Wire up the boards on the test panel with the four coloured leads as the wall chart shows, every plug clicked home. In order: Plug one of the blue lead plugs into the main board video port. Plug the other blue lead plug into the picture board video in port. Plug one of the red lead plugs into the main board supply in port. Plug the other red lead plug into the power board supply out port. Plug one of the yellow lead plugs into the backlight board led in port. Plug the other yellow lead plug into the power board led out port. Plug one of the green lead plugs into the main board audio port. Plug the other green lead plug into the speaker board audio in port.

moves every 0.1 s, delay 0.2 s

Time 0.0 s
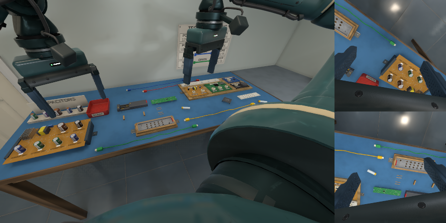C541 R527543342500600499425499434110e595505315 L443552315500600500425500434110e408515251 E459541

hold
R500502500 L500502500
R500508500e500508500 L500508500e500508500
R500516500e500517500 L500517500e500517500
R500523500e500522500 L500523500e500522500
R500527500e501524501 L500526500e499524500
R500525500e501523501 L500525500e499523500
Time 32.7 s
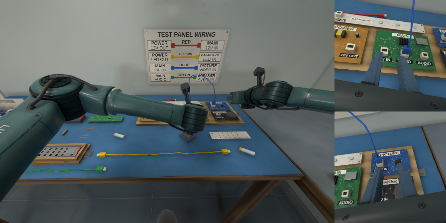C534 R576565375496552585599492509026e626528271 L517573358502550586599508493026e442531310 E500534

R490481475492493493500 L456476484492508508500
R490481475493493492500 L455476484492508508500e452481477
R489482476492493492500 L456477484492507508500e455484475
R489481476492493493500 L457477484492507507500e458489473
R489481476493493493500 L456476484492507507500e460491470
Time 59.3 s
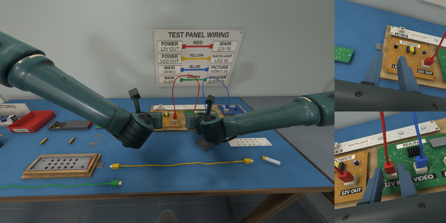C534 R533583362498547588600499502026e601528298 L483573349498545589600500502026e427500295 E500534

R508493479493493492500 L495501489493507507500
R511497483491491490500e515483481 L494500487491509509500e481495488
R513499484490490490500 L493501486489510510500e476498488
R512498485489489489500 L492501485489510510500e479496487
R512498485489489489500 L493501485489510510500e481497489
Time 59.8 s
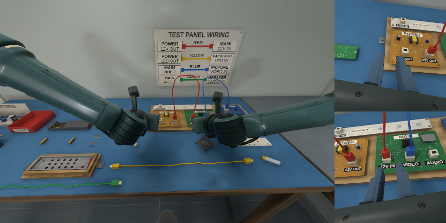C534 R536578350495556583599489513021e608521291 L481573345501554584599510492021e421497291 E500534

R512499485490490489500 L493501485489511510500e481500490
R513499486490490489500 L492501485489511510500
R513498485490490489500 L491500484489510510500
R513498485490490490500e511500486 L492500484489510510500
R513498485490489489500e511505488 L492501484489511510500
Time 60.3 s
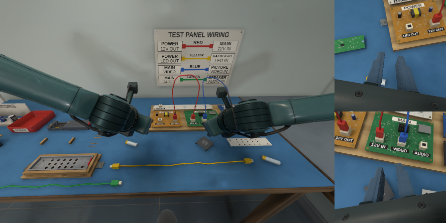C534 R543578341493572569590474536021e615514280 L477573337505571570592524469021e411495284 E500534

R514499485490489489500e508502489 L492501485489511510500
R513498485490490489500 L491500485489510510500
R513497485489490489500 L491499484489510511500
R514497485489489489500 L491500484489510511500
R514498485490489489500 L491500485489510510500
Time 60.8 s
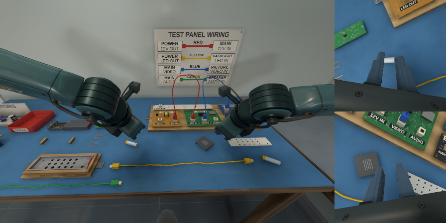C534 R550576332496585553574467559021e619513274 L473573328502585553578532446021e407492278 E500534

R514498485490490489500 L491500485489511510500
R515497485490490489500 L490499484489511510500
R515497485490489489500 L490499484489510510500e502497498
R514497485490490489500 L491499484490510510500
R515497485490490488500 L490500484490510511500
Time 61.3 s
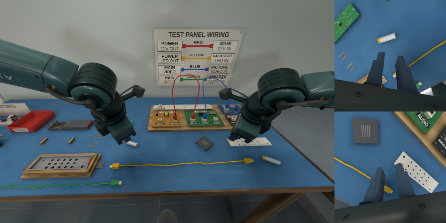C534 R558575324505594535553468578021e621512270 L467573319494594534559531425021e406492277 E500534

R515497486490489488500 L490500485489510511500
R515497485489489489500 L490499485489510510500
R515496485489490489500 L490498484489510510500
R514496485490490489500 L490499485489510510500
R512499487490490489500 L491502487489510510500
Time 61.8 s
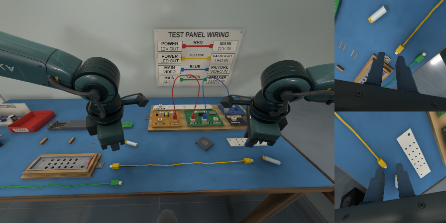C534 R566573316520596519529476593021e620510269 L462572311480596518537524410021e407491277 E500534

R509506489490490489500e491493508 L494507489489510510500
R505513493490490489500e487493514 L497513492489510510500
R501519496490490490500e484496520 L501520496490510510500
R498521498492491491500e483499522 L503521499491509509500
R498516499494494494500e486500517 L502516499494506506500
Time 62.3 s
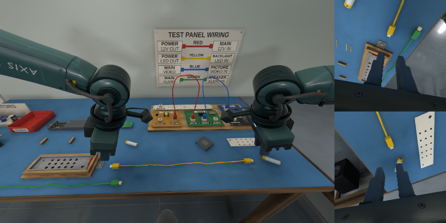C534 R571575309537593507506490599021e617507272 L458575304464593503516509402021e413492282 E500534

R498510499496496496500 L501510499496503503500
R499504500
L500501500
hold
hold
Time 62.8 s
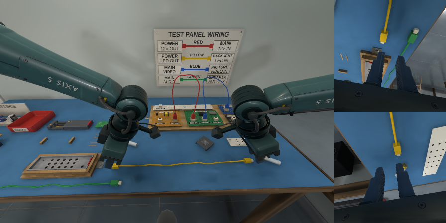C534 R571582309546589502495500600021e610506280 L459582303455589497505499400021e421495289 E500534

R500501504 L500502504500501501500
R500503508 L501504508
R499506510 L501507511
R499509510500500501500 L501511511501501500500e506503506
R499514507e501511508 L501515507
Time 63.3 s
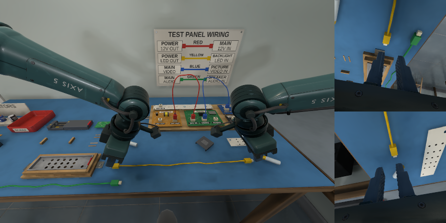C534 R571583311546589502495500600021e610507281 L459583306454589498505500400021e422496290 E500534

R500518503e503518509 L501518503
R500518501e502515507 L500518500
R500515500 L499515500
R500511499 L500511500
R500508500 L500508500
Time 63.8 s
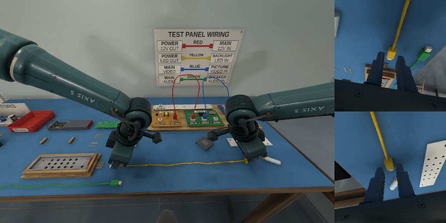C534 R570591313545589502495500600021e610513285 L460592308454589499504500400021e425499294 E500534

R500504500 L500504500
hold
hold
R500500500500500500479 L500500500500500500479
hold
hold
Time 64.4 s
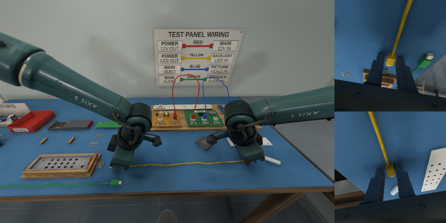C534 R570594313545589502495500600021e609515286 L460595308454589499504500400021e425501296 E500534

hold
hold
hold
R499495500 L500494500500499499500
R499489500501501501500 L501487500501499499500
R498479500502502502500 L502477500502498498500
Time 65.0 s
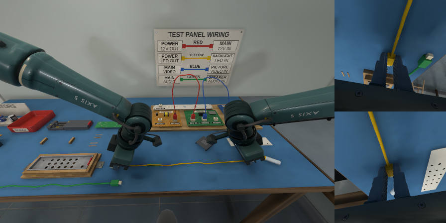C534 R570594313545589502495500600012e609514286 L460595308454589499504500400012e425501296 E500534

R497471500504503503500 L504469501503497497500
R495465500506506506500 L505463501505494495500
R494461501507509508500 L506459501508492493500e485480476
R493460502509510510500 L507459502510491491500e484481474
R492462503510511511500 L509462505511490489500e484485475
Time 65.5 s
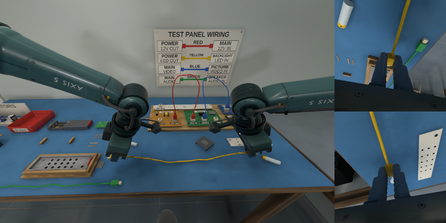C534 R569581313540592505501494600012e613511280 L461581308459591501510505401012e420495289 E500534

R491472506510511511500 L510472511511489489500
R491483510510511511500 L510482518511489490500
R491490512511511511500 L511490523511489490500
R490494513511511511500 L512495525511489489500
R490496514511511512500e505502494 L512496526512489489500
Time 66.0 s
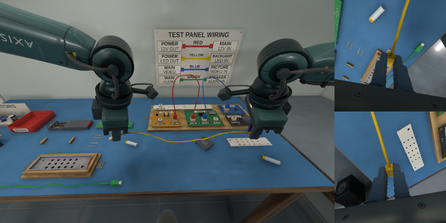C534 R564564316523596516524479595012e618508272 L466564313476596514531521407012e413489278 E500534

R491496514511511512500 L511496526511489489500
R491495513511510511500 L511495526511489489500
R490495513511510511500 L511495526511489489500
R491495514511511512500 L512495526512490489500
R491496514510511512500 L512495526512490490500e506497500
